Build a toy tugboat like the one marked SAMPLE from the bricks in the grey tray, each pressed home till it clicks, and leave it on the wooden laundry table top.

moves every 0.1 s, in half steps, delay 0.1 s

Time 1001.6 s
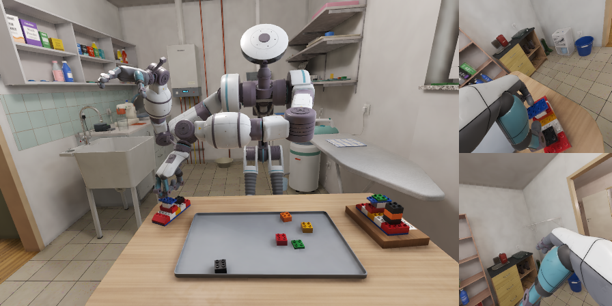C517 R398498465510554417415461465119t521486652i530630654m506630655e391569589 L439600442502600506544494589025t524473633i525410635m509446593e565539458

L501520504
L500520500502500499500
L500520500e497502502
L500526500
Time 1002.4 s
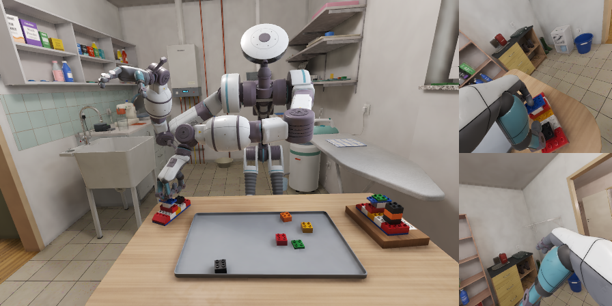C517 R398497466510554417415461465119t521486652i530630654m506630655e391569590 L439604443503600505544494589024t524473633i526413632m509446593e564541459

L501518502i498495506
L501510502i498495507
L502500499i498494507
L502494499
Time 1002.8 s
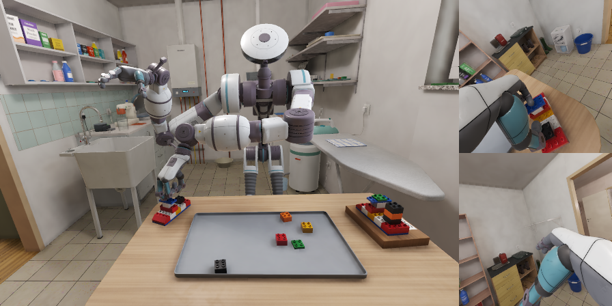C517 R398498466510554417415461465119t521486652i530630654m506630655e391569590 L439604443503600506545494589024t524473633i525412634m509446593e565541459

L502488499i499494504
L502484499
L502476499i500499499
L500474500i501503497e496480495
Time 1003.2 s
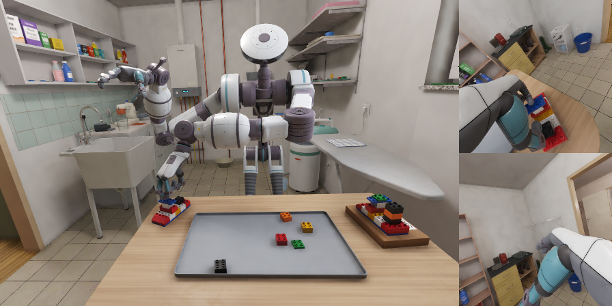C517 R398498465510554417415461465119t521486652i530630654m506630655e391569589 L439601443504600507545492589027t524473633i524407639m509446593e565539458

L500478500i501504496
L500488500
L499494498i500501499
hold
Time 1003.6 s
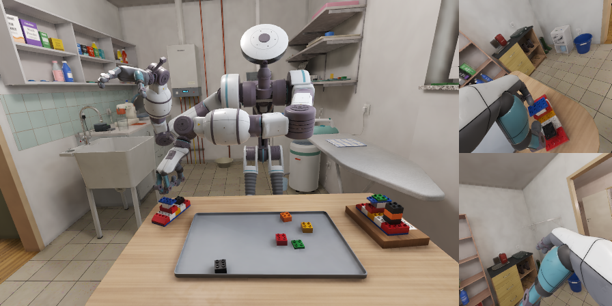C517 R398497466510554417415461465119t521486652i530630654m506630655e391569589 L439597443504600507545492589025t524474633i525410635m509446593e565536457

hold
hold
L503492500
L506482498
L523470488500498500500
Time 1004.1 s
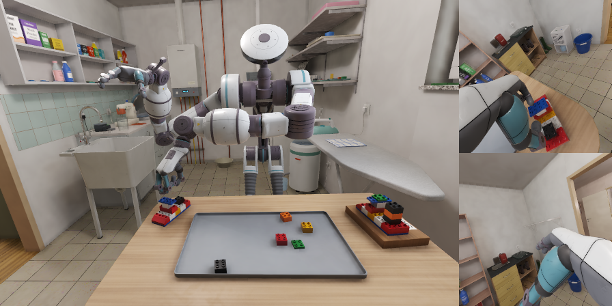C517 R398498465510554417415461465119t521486652i530630654m506630655e391569589 L439596443504600507545492589025t524473633i525410635m509446593e565536457

L544466478500496500500
L569470465498494501500e562482480
L586480455497490500500e578484478
L597490449497488500500e586492482
